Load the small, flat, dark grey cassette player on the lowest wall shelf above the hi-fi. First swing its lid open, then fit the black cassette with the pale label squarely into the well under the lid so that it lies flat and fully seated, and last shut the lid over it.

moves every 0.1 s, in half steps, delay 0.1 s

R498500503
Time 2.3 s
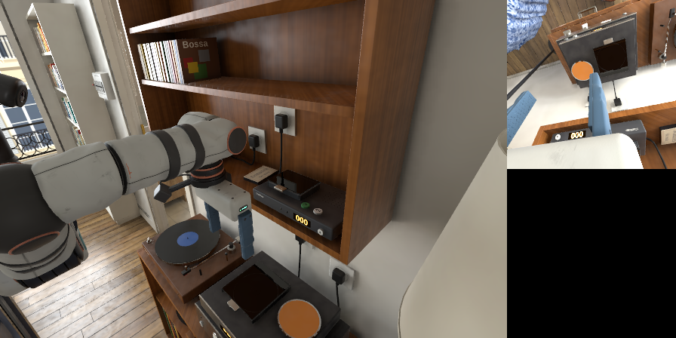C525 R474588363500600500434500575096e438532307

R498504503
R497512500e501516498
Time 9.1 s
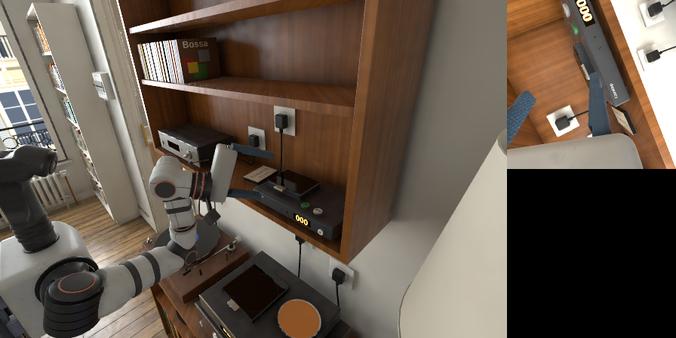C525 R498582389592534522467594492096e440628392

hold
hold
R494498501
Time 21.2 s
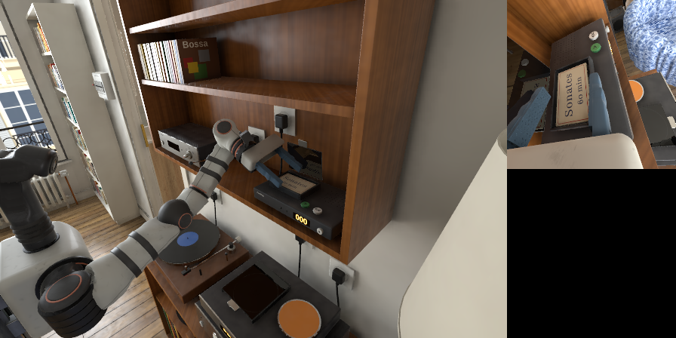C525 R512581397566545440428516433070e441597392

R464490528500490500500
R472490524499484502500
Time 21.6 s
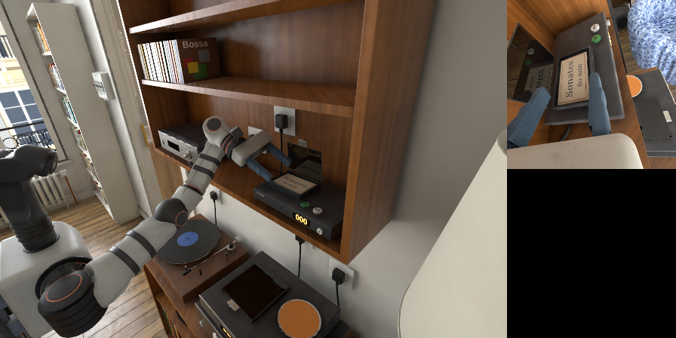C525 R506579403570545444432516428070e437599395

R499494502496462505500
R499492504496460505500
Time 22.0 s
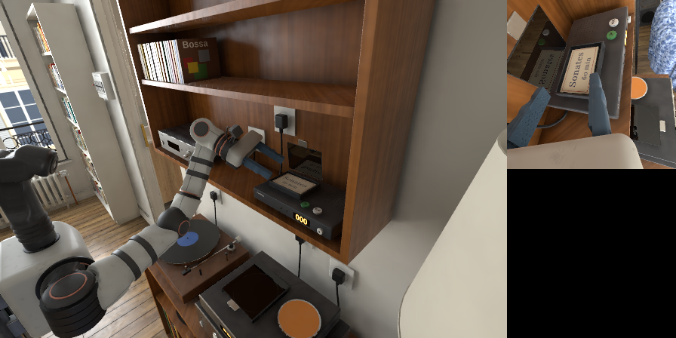C525 R506578404582546465455512411070e437608397

R511494508497478500500
R516496509499490502500
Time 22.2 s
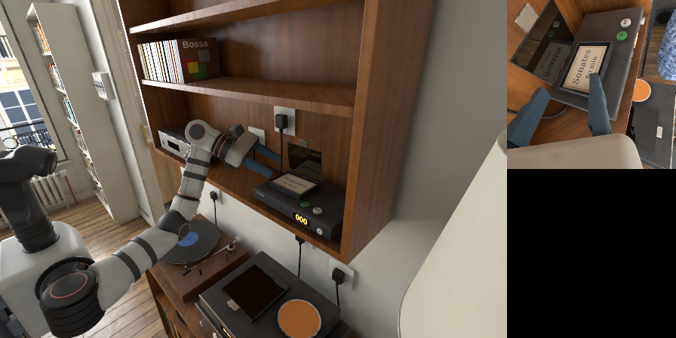C525 R507577405585546476468510406072e437610397

R511498505
hold
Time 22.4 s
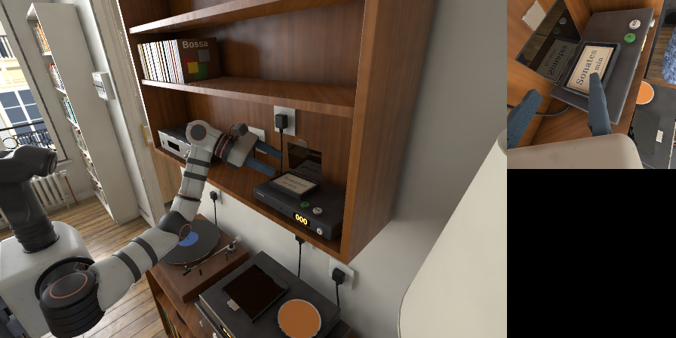C525 R509577406586547479472509404084e438609396

hold
hold
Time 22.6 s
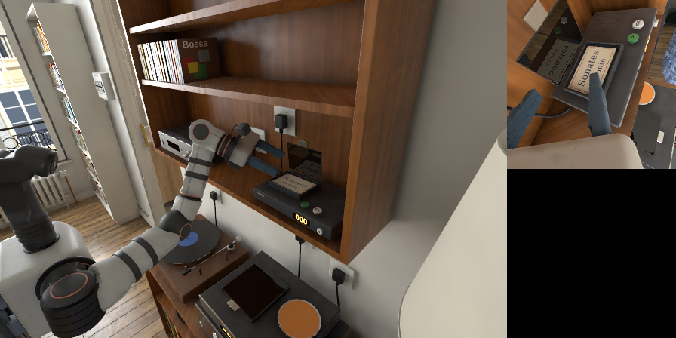C525 R510577406586547479472509404084e438609396

hold
hold
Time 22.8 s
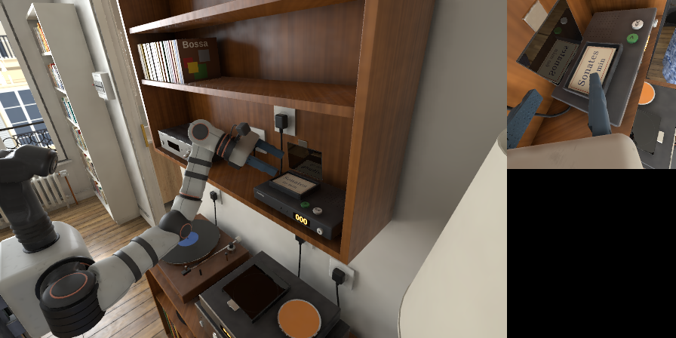C525 R509577406586547479472509404084e438609396

R514496501
R531494498498502499500
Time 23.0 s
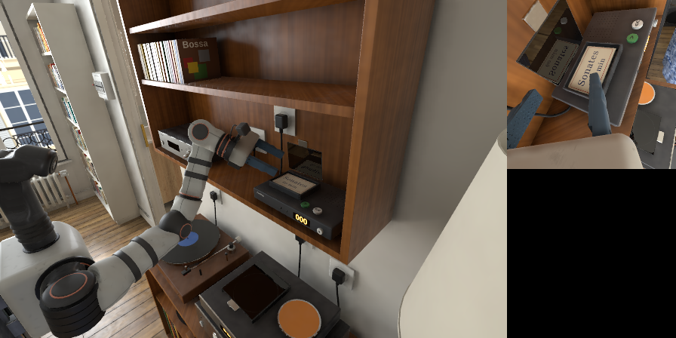C525 R510577406586547479472509404084e438609396

R535494486
R529492474500502500500
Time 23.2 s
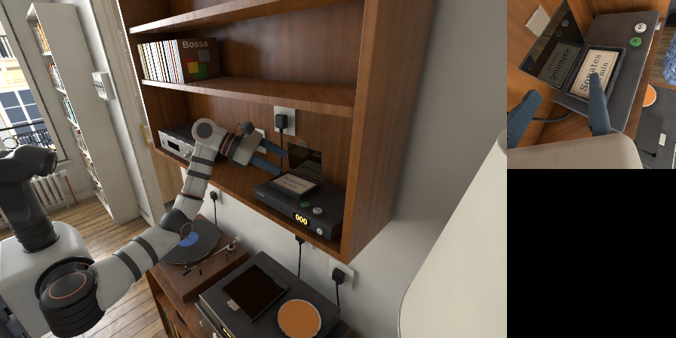C525 R513576406586547478471509405084e440607395

R505490466
R483490463
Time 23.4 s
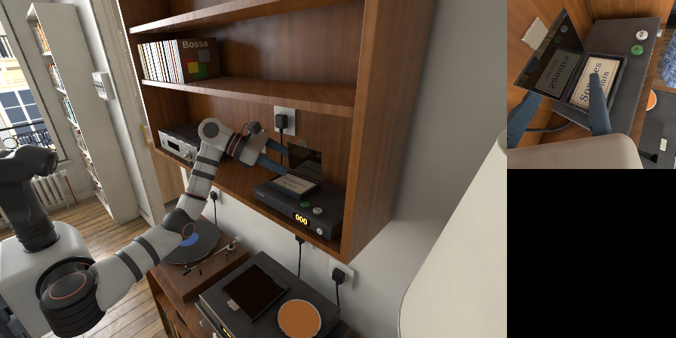C525 R517576403585547477470508405084e442606393

R467496464
R460502463
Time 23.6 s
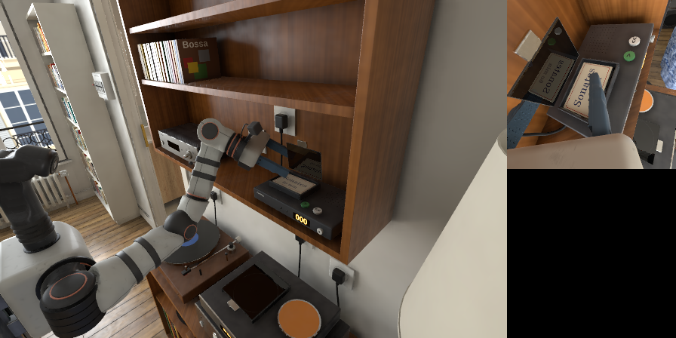C525 R516575399585547478471508405084e443607393

R459514465
R462524470
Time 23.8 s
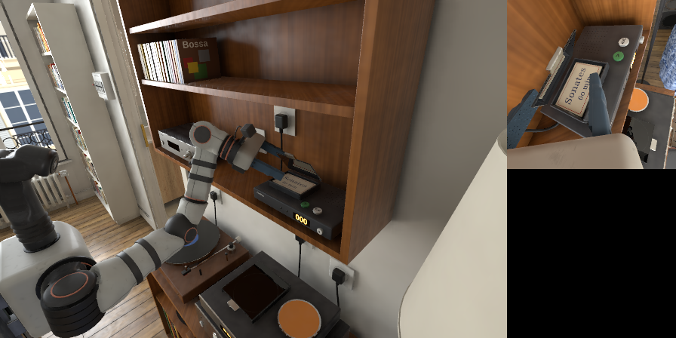C525 R512575396586547478471509405084e442610393

R473528480
R481526489
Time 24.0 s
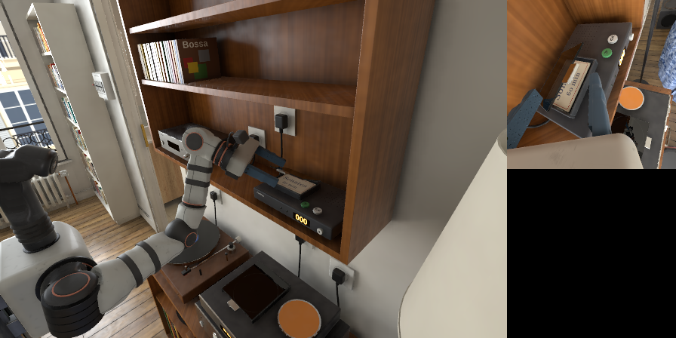C525 R508578392586546478471509405084e441615394

R488520493
R492512497
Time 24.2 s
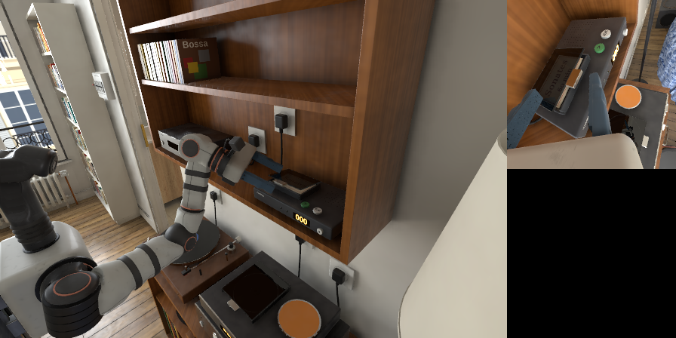C525 R506581391586546478471509405084e440618394

R494506498
R494500501
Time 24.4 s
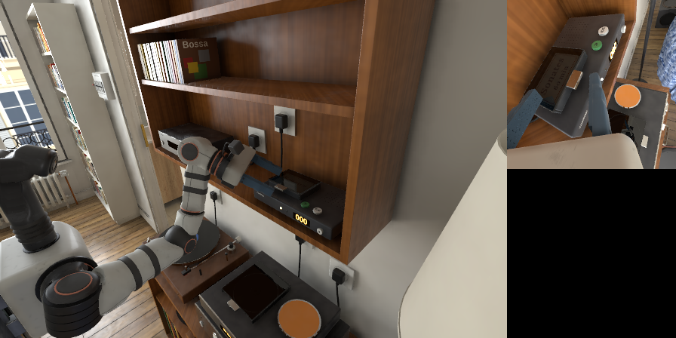C525 R506582390586546478471509405084e440619394

R489482505
R479460509497500500507
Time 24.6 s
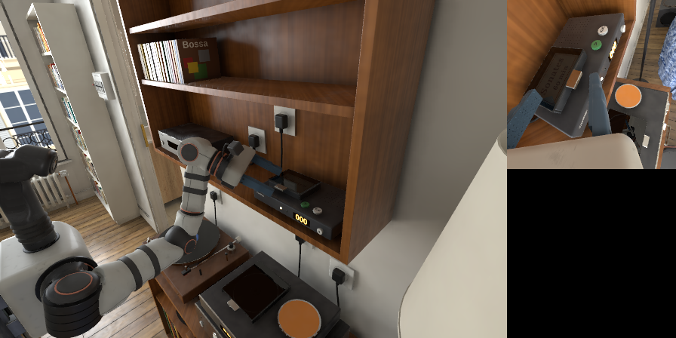C525 R506582390586546478470510405084e440620394

R464450516
R451454519500498500510
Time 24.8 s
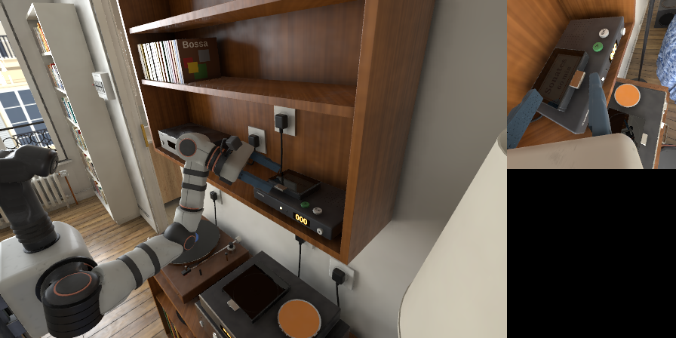C525 R504579391586546477470509405086e439616395

R453466517
R463478513
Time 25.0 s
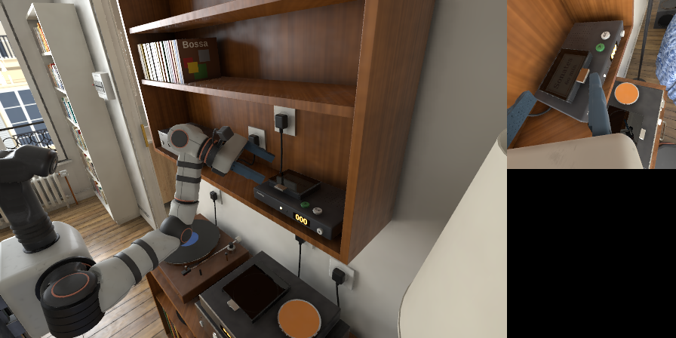C525 R499573393586546478471509405096e437611397

R480488507
hold
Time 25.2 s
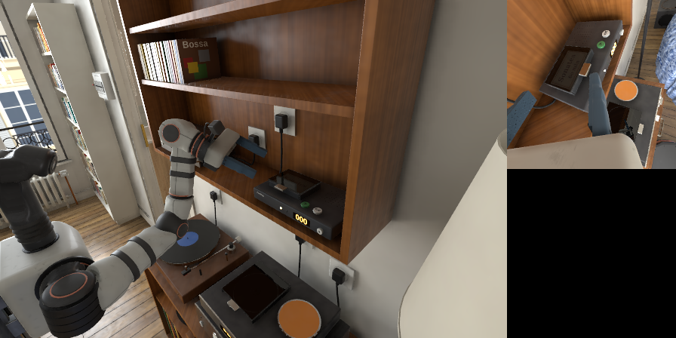C525 R495571395586547478471509405096e435609398

hold
hold
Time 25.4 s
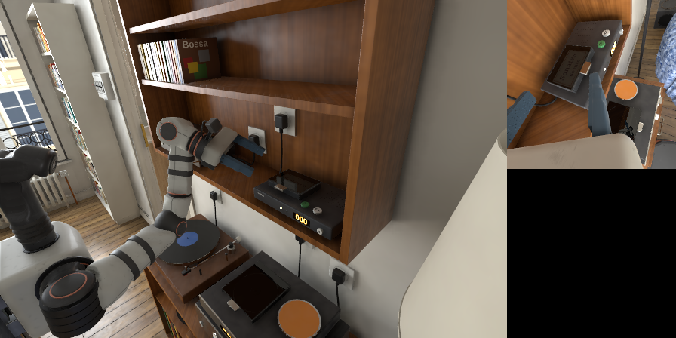C525 R495570395586547478471509405096e434609398

hold
hold
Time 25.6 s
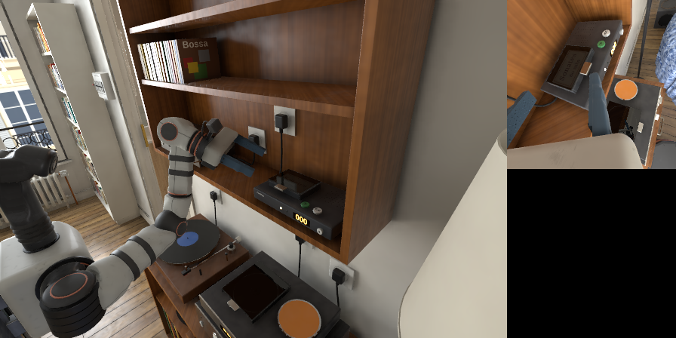C525 R495571395586547478471509405096e434609398

hold
hold
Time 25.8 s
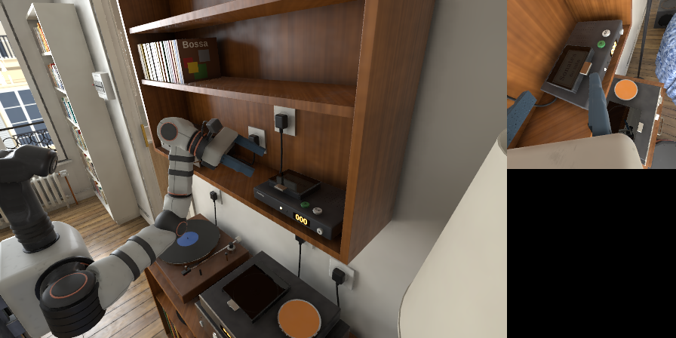C525 R495571395586547478471509405096e434609398

hold
hold
